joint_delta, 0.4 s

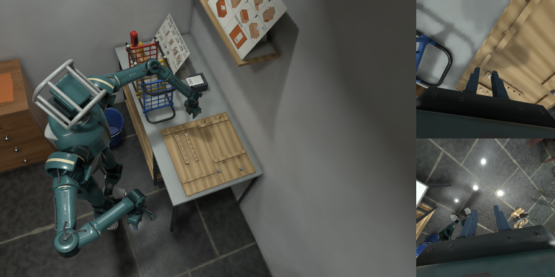R joints 116 70 -117 125 -95 94 -118, 368 -345 366, 3 -27 -96, -16 -95 26, 36. L joints 85 50 -123 64 100 -55 65, 520 449 162, 4 7 -100, 79 -61 -1, 26. Torso joints 504. Base. Camera 537 -702 1854, 6 51 -86, 98 13 14

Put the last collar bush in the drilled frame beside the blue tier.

R501500501500502502499500 L419427496529383575720500 T498 B500500500
